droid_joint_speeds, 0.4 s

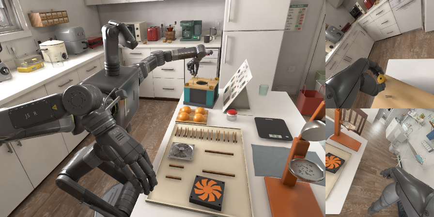R joints 71 126 -37 131 101 -73 37, 275 -455 1068, 0 0 -100, 94 -35 0, 96, tips 15 -12 123, 21 106 124, 4 106 125, -13 107 122, -28 104 102. L joints 107 82 -96 69 54 -108 106, 347 726 932, 1 0 -100, 59 -80 0, 20, tips 14 -30 124, 25 -64 125, 6 -64 125, -10 -43 56, -22 -42 51. Torso joints 217. Base. Camera 444 -799 1452, -21 86 -47, 98 20 -6

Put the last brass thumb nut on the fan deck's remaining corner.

[0.00, 0.00, 0.00, 0.00, 0.00, 0.00, 0.00, 0.00, 0.000, 0.000, 0.000, 0.000, 0.000, 0.000, 0.000, 0.000, 0.000, 0.000, 0.000, 0.000, 0.000, 0.000, 0.000, -0.03, 0.00, -0.01, 0.01, 0.00, 0.03, 0.01, 0.95, 0.000, 0.000, 0.000, 0.000, 0.000, 0.000, 0.000, 0.000, 0.000, 0.000, 0.000, 0.000, 0.000, 0.000, 0.000, 0.000, 0.000, 0.000, 0.000]
